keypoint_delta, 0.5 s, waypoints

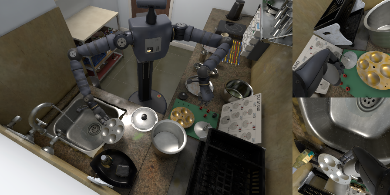R -277 949 448, 70 -4 -71, 1 100 -4, 0, tips 17 43 123, 21 55 126, 2 50 123, -12 46 120, -28 50 109. L 379 824 545, 0 100 0, -35 0 94, 0, tips 21 -44 80, 18 -48 125, 6 -44 75, -10 -40 66, -22 -39 60. Base. Camera 1028, 1 81 59, 100 -1 0

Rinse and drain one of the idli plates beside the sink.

R497534493512503512508502508t504539475i498474487m502492495r500498499l500500500 L500500500t500500500i500499500m500499499r500500500l500500500 B500500500
